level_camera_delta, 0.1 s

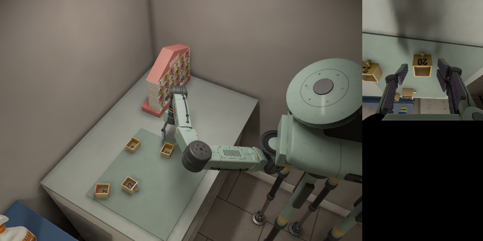R -66 1178 878, -16 90 -40, 93 0 -38, 64. Base. Camera 1255, -1 76 65, 100 1 0

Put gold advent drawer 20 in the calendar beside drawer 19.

R498532496500500500500 B500500500
